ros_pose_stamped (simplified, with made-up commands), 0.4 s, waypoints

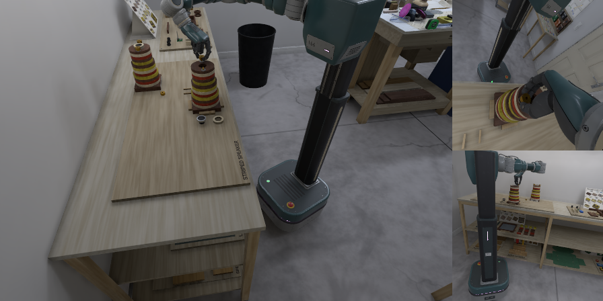R 435 -331 1103, 0 -1 -100, -57 82 -1, 17, tips 15 30 124, 24 62 125, 6 62 125, -10 43 56, -22 42 51. Base. Camera 891 630 1584, -36 -60 -71, -85 52 -1
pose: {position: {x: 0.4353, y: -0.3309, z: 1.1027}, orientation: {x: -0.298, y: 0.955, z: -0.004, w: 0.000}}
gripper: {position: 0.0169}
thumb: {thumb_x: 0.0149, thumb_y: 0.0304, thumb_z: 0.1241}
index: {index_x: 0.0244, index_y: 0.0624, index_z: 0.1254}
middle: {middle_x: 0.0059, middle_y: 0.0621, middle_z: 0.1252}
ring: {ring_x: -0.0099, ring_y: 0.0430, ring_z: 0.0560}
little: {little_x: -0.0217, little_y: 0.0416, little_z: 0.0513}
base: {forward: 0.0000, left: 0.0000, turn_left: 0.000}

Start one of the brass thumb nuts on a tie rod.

pose: {position: {x: 0.4351, y: -0.3312, z: 1.0988}, orientation: {x: -0.273, y: 0.962, z: -0.004, w: 0.000}}
gripper: {position: 0.0024}
thumb: {thumb_x: 0.0158, thumb_y: 0.0373, thumb_z: 0.1224}
index: {index_x: 0.0234, index_y: 0.0604, index_z: 0.1245}
middle: {middle_x: 0.0062, middle_y: 0.0574, middle_z: 0.1236}
ring: {ring_x: -0.0101, ring_y: 0.0432, ring_z: 0.0558}
little: {little_x: -0.0213, little_y: 0.0415, little_z: 0.0513}
